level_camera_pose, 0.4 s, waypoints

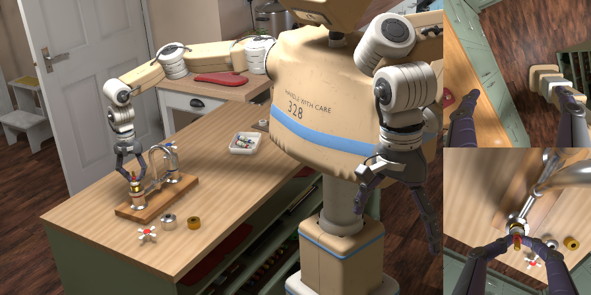R -381 873 1555, -1 100 0, 99 1 -12, 8, tips 0 -12 145, 0 12 145. L 223 532 717, -2 100 -1, -59 0 81, 126, tips 0 75 146, 0 -74 147. Base. Camera 1015, -5 45 89, 99 10 0
R405718639499600500599501488008t500500500i500500500 L556633429498600499441500581126t500500500i500500500 B500500500

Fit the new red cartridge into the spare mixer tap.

R405721639501600500595499467000t500529483i500457469
